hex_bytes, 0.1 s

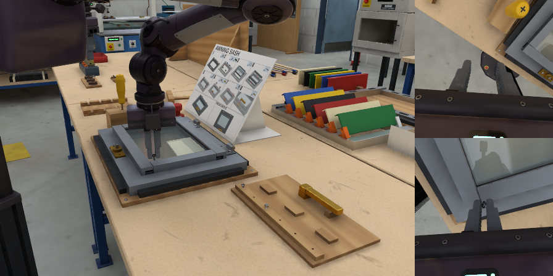R -133 361 801, 0 100 0, 97 0 23, 8. L -402 185 1189, -1 100 0, 81 1 -58, 40. Base. Camera 452, 0 37 93, 100 0 0

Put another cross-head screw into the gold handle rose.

9297347FE8077FC78EFFF800800800800800800A34800800800
